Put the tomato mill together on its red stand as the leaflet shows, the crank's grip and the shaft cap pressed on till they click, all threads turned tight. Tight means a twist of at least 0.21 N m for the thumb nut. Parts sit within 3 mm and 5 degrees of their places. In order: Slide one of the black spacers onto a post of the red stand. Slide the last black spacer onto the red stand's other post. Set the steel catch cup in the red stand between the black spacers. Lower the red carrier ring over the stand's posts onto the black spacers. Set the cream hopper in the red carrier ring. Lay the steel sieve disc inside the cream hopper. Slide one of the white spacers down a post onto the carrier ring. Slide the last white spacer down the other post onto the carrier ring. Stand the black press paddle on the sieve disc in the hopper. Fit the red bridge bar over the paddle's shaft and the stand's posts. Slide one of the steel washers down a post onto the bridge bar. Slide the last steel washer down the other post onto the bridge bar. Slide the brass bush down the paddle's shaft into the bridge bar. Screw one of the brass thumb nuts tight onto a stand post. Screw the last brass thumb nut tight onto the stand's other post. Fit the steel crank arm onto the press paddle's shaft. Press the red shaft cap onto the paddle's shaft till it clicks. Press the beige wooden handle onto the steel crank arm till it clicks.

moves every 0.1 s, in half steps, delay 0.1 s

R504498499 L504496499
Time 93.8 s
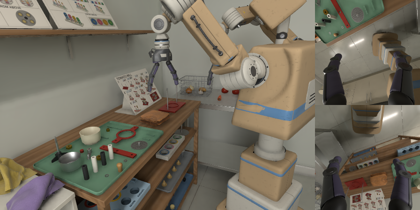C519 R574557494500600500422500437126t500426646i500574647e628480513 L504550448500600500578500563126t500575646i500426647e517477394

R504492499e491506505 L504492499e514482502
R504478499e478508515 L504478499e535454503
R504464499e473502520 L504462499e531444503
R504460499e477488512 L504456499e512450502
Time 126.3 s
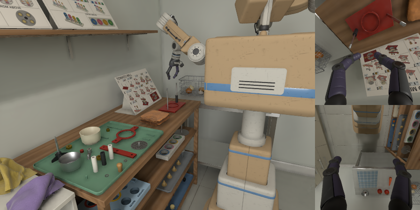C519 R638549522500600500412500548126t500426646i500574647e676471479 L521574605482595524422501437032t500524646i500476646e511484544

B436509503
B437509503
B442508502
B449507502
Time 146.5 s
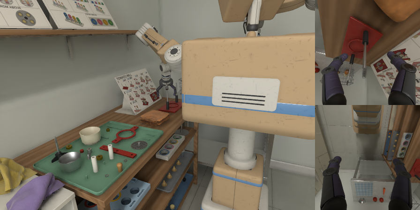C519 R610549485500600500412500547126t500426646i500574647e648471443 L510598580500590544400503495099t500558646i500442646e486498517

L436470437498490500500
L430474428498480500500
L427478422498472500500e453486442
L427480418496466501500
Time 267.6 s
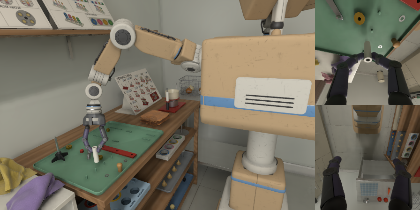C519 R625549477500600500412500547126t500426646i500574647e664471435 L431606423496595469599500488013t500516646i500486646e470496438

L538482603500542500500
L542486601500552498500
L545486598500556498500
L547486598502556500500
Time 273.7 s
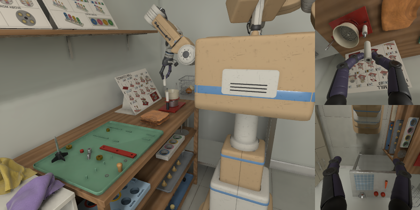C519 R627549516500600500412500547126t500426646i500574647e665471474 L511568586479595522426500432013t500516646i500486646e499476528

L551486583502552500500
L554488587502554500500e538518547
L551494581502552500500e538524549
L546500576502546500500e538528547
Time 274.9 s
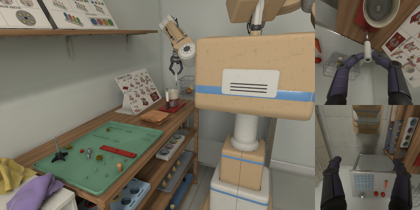C519 R627549516500600500412500547126t500426646i500574647e666471474 L533569622498595530400500495013t500516646i500486646e517486548

hold
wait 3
L499496496
L499496494
hold
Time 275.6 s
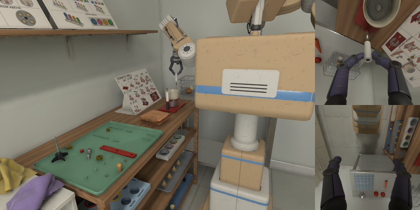C519 R627549516500600500412500547126t500426646i500574647e666471474 L533570622498595531400500495013t500516646i500486646e517486548

hold
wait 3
Lt500484493i500521491
hold
hold
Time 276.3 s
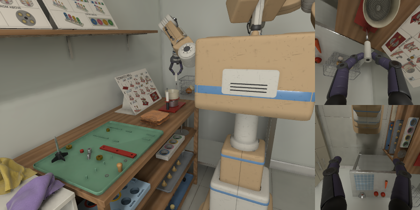C519 R627549516500600500412500547126t500426646i500574647e666471474 L533570622498595531400500495013t500515645i500486647e516486548

hold
L501498494
L502500490
L502502488502500502500
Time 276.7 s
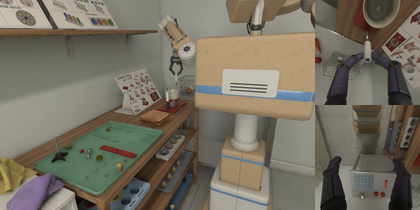C519 R627549516500600500412500547126t500426646i500574647e666471474 L533570622498595531400500495013t500515645i500486647e516486548

L502506488
L500508490
L501510494
L501510496
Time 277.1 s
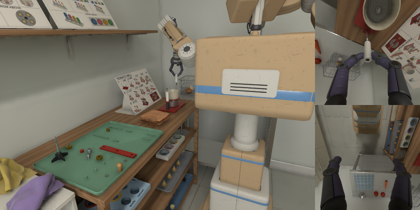C519 R627549516500600500412500547126t500426646i500574647e666471474 L533572620498595532400499495013t500515645i500486647e515486548

L501508496
L501504496
L501502496
hold
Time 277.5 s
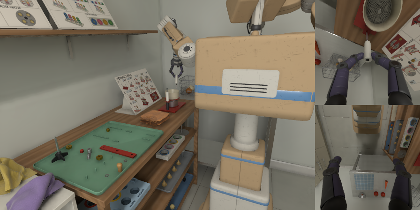C519 R627549516500600500412500547126t500426646i500574647e666471474 L533574620498595532400499495013t500515645i500486647e515487548

L500498498
hold
hold
L501496496
L501498496
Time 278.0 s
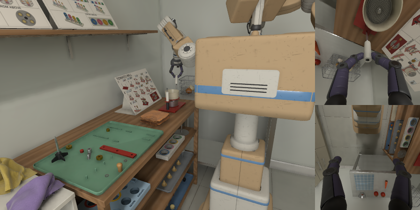C519 R627549516500600500412500547126t500426646i500574647e666471474 L533575620498595532400499495013t500515645i500486647e515488548

L501510496
L501528496
L501544496
L499554496
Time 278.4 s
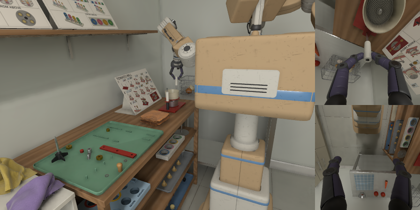C519 R627549516500600500412500547126t500426646i500574647e666471474 L533579620498595532400499495013t500515645i500486647e515489549

L501558496
L501558496
L501546496
L501534496
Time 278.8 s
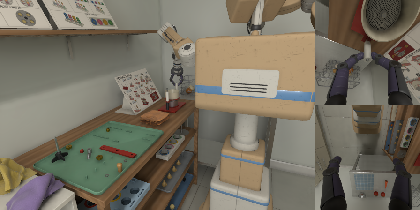C519 R627549516500600500412500547126t500426646i500574647e666471474 L533592620498595532400499495013t500515645i500486647e515496553

L501524496
L501516496
hold
hold
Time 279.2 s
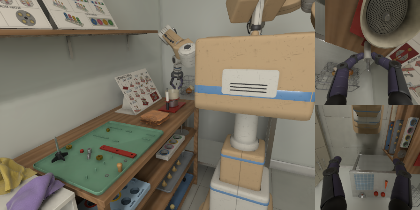C519 R627549516500600500412500547126t500426646i500574647e666471474 L533597620498595532400499494013t500515645i500486647e515499554

hold
Lt500489495i500517493
Lt500496499i500506498
Lt500501500i500499500
L500498498t500503500i500497500
Lt500505500i500495500
Lt500507500i500492500
Lt500504500i500494500
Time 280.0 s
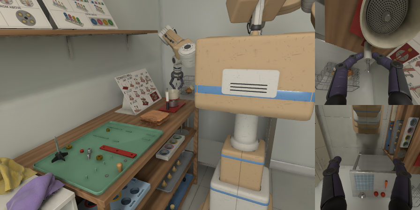C519 R627549516500600500412500547126t500426646i500574647e666471474 L533597620498595532400499495021t500520646i500482647e515499554

Lt500501500i500497500
hold
L501496496
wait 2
L501480496
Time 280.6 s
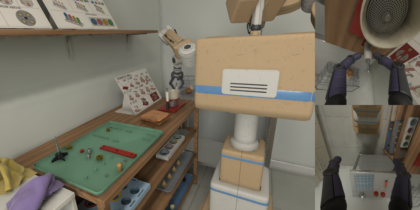C519 R627549516500600500412500547126t500426646i500574647e666471474 L533597620498595532400499495028t500522646i500478647e515499554

L501464496
L499442496
L499424496
L502416498
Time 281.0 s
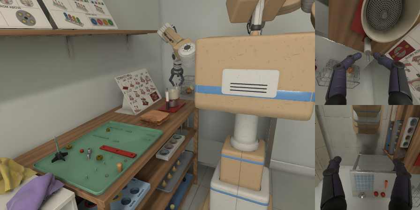C519 R627549516500600500412500547126t500426646i500574647e666471474 L533589620498595532400500495028t500522646i500478647e514496553

L502418498
L501438496
L501458496
L500478498
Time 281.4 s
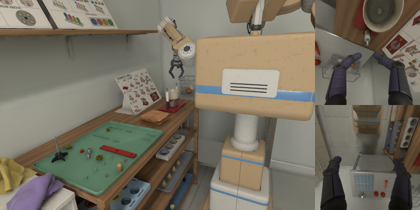C519 R627549516500600500412500547126t500426646i500574647e666471474 L533575620498595532400500495028t500522646i500478647e514488549

L500490498
hold
hold
B499500500
B492500500
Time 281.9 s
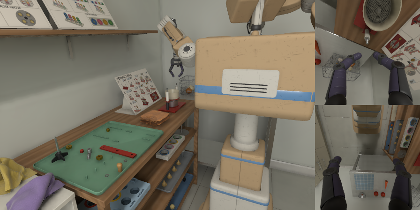C519 R627549516500600500412500547126t500426646i500574647e665471474 L533573620498595532400499495028t500522646i500478647e515487548

B480500500
B465500500
B453500500
B444501500
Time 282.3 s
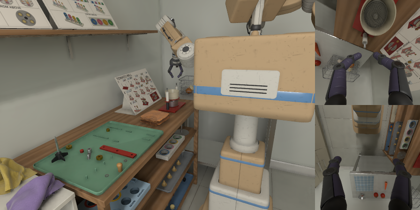C519 R624549510500600500412500547126t500426646i500574647e662471467 L530573614498595532400499495028t500522646i500478647e510487541

B439501500
B438500500
B443500500
B450500500
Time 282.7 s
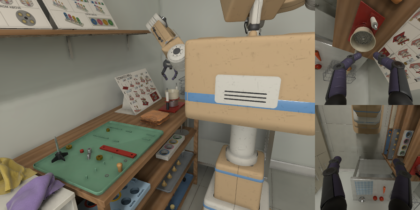C519 R611549487500600500412500547126t500426646i500574647e650471446 L517573591498595532400500495028t500522646i500478647e499487520

B463500500
B476500500
hold
hold
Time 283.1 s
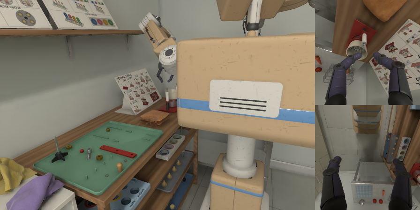C519 R604549473500600500412500547126t500426646i500574647e643471432 L510573577498595532400500495028t500522646i500478647e492487506

hold
hold
hold
hold
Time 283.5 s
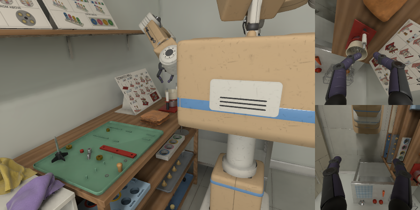C519 R604549474500600500412500547126t500426646i500574647e642471431 L510574577498595532400499495028t500522646i500478647e492487505

hold
hold
hold
hold
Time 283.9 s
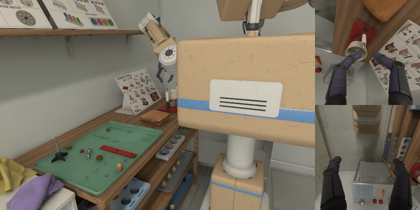C519 R604549473500600500412500547126t500426646i500574647e642471431 L510573577498595532400499495028t500522646i500478647e492487505

L499494494t500498500i500502499
L495492493t500497499i500507498
L484494486t500500501i500501500
L472500478t500495499i500508498
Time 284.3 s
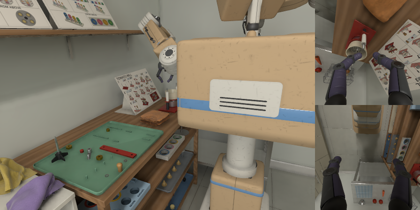C519 R604549473500600500412500547126t500426646i500574647e642471431 L509573577498595532400499495024t500521646i500480646e491487505

L457504468t500500501i500499501
L443508458500496500500
L427514446500490500500
L420518439498484500500t500501500
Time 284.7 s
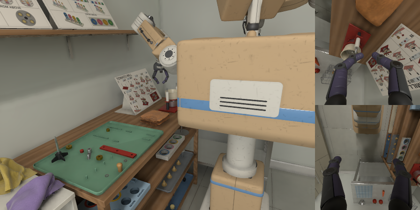C519 R604549473500600500412500547126t500426646i500574647e642471431 L500574571498595532400500494021t500519646i500482646e482487500

L417518434496478501500i500499500
L415518432496474501500
L414518428496470501500
L416516426496466501500
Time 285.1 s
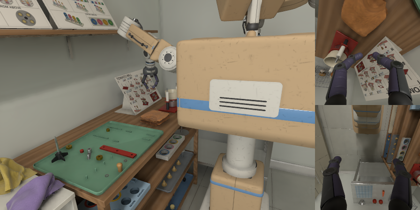C519 R604549473500600500412500547126t500426646i500574647e643471431 L482579558494595530402500479023t500520646i500480647e466492490

L416516424496464501500e455516446
L415514422496464501500e467500444
L415512420496464501500e475490443
L417512422496464499500e482486446
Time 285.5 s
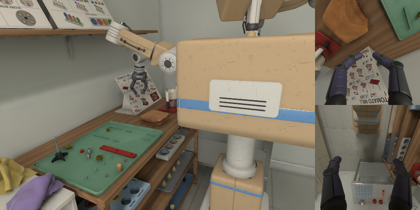C519 R604549473500600500412500547126t500426646i500574647e643471431 L464583543488596526410500456024t500520646i500480647e455496478

L417512420496464499500
L417510418496464499500
L421508419496466499500
L421506417498466498500
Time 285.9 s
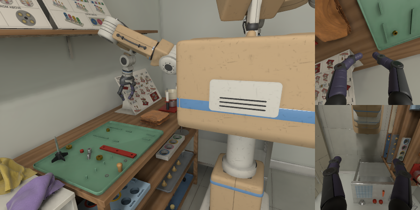C519 R604549473500600500412500547126t500426646i500574647e643471431 L447586527483597519425500434024t500520646i500480647e452492465

L423504417498466498500
L424504414498464498500
L426504416498466498500
L426502414498466498500
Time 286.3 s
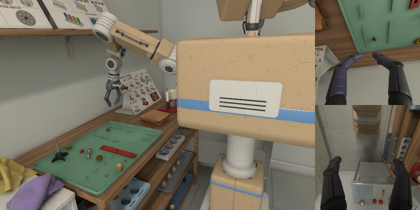C519 R604549473500600500412500547126t500426646i500574647e643471431 L430588510481597513444500417024t500520646i500480647e451490454

L426500412497464496500
L428500410497464496500
L427500408500466498500
L430498410500466498500
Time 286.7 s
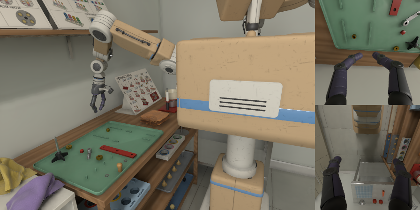C519 R604549473500600500412500547126t500426646i500574647e643471431 L414589492481598507466500406024t500520646i500480647e450490446

L431498409498466498500
L431498407498466498500
L433498407500468498500
L435498405500470498500
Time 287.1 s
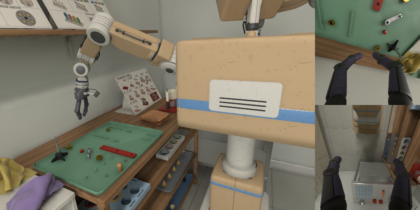C519 R604549473500600500412500547126t500426646i500574647e643471431 L399590473482598502490500400024t500520646i500480647e449492440

L439500406500476498500
L444504411500482500500
L453508420500486500500
L464514435498490500500
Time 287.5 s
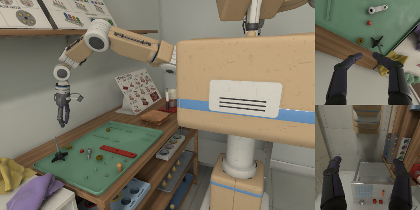C519 R604549473500600500412500547126t500426646i500574647e643471431 L385591454484599499509500400024t500520646i500480647e447498438

L475520455498492500500
L486520474500494500500
L496514486500496502500
L501508494
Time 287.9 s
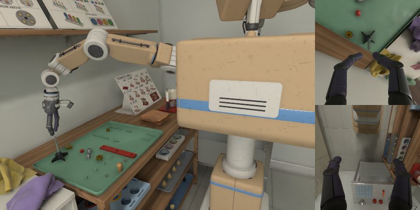C519 R604549473500600500412500547126t500426646i500574647e643471431 L379595444485599498515500401024t500520646i500480647e445506438

hold
hold
hold
hold
hold
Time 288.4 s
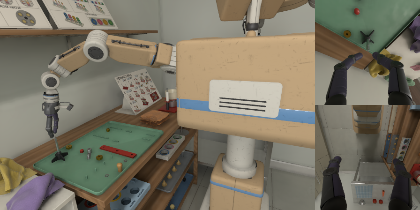C519 R604549473500600500412500547126t500426646i500574647e643471431 L379596443484599498515500401024t500520646i500480647e444507437

L504496499
hold
L504498499
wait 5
L502496498
hold
L502498498
L504514497500498500500
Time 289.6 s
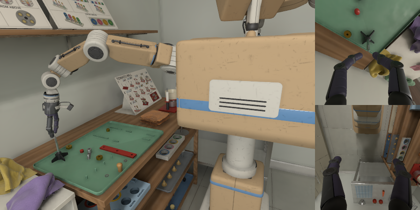C519 R604549473500600500412500547126t500426646i500574647e643471431 L379596443484599498515500401024t500520646i500480647e444506437

L503532495
L503546495
L503550495
L503542495500500500500
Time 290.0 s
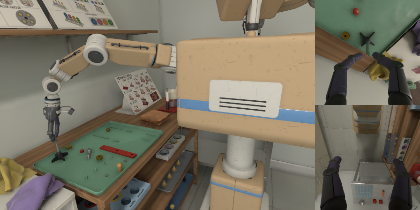C519 R604549473500600500412500547126t500426646i500574647e643471431 L379603443484599498516500401024t500520646i500480647e443511437

L504528497
L504512497
hold
L502498498
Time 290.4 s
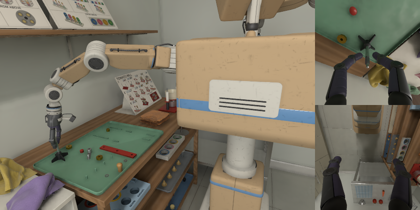C519 R604549473500600500412500547126t500426646i500574647e643471431 L379610443485599498516500401024t500520646i500480647e443516438

hold
hold
Lt500495500i500505500
hold
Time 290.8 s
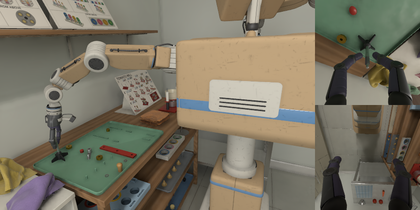C519 R604549473500600500412500547126t500426646i500574647e643471431 L379610443485599498516500401024t500520646i500480647e443516438

L504496497t500494500i500505500
Lt500494500i500505500
Lt500495500i500505500
Lt500494500i500505500
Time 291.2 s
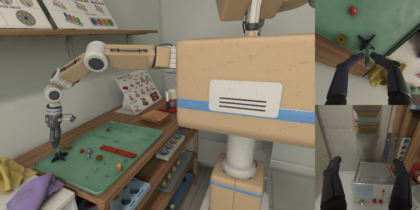C519 R604549473500600500412500547126t500426646i500574647e643471431 L379610443484599497516500401011t500513646i500486647e443516438

Lt500499500i500501500
Lt500492496i500512495
Lt500485492i500523488
Lt500479488i500531481
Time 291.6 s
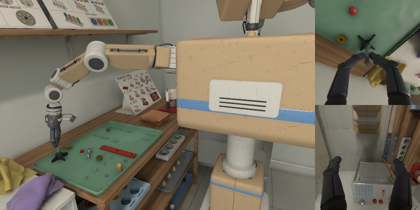C519 R604549473500600500412500547126t500426646i500574647e643471431 L379610443485599498516500401005t500510646i500488647e443516438

Li500530482
Lt500485493i500523488
Lt500492497i500514494
hold
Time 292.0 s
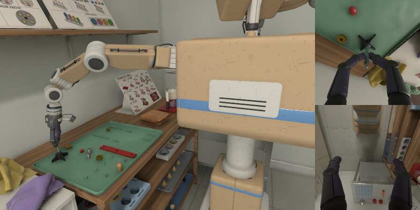C519 R604549473500600500412500547126t500426646i500574647e643471431 L379610443485599498516500401003t500509645i500489646e443516438

hold
L502478498i500514494
L502458498
L504436497
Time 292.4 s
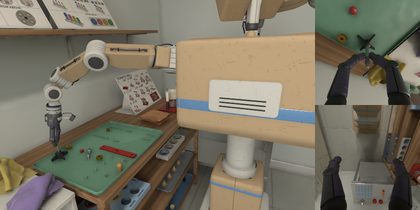C519 R604549473500600500412500547126t500426646i500574647e643471431 L379607443484599497516500401004t500510646i500489646e443515437

L504422499t500489495i500515493
L504430499t500487494i500519491
L504452499t500485493i500521490
L502474498t500484491i500524487
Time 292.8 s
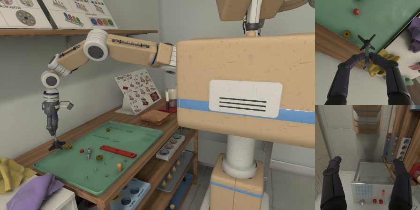C519 R604549473500600500412500547126t500426646i500574647e643471431 L379594443484599497516500401003t500509646i500489646e445506437

Lt500482490i500527485
Lt500480489i500530483
Lt500481490
hold
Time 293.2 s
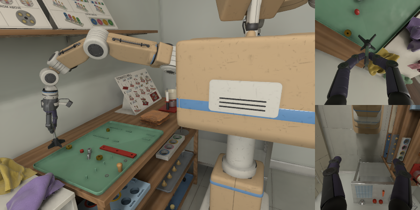C519 R604549473500600500412500547126t500426646i500574647e643471431 L379592443485599497516500401002t500508645i500489646e445504437

B505498500
B515494500
B526489500
B535486500
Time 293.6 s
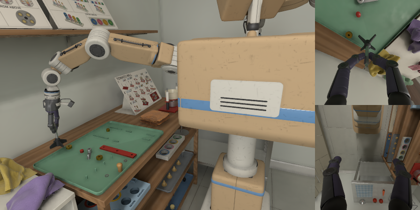C519 R606549475500600500412500547126t500426646i500574647e645471433 L382593445485599498516500401002t500508645i500489646e447504439

B542483500
B546481500
B549480500
B548480500
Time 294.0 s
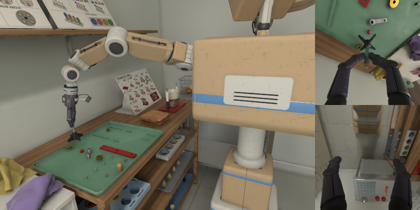C519 R622549488500600500412500547126t500426646i500574647e659471445 L397592458485599498516500401002t500508645i500489646e461504450

B543482500
L502498498 B538484500
B529488500
B518493500
